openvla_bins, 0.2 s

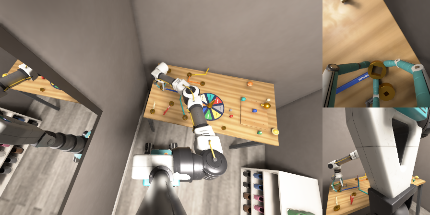R 7 -190 1311, 0 36 93, -22 -91 35, 41, tips 0 -24 199, 23 14 199, -26 15 199. Base. Camera 1927, 0 -36 -93

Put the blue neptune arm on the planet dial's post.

128 128 127 128 128 128 34 128 142 122 111 118 119 145 119 119 128 128 128
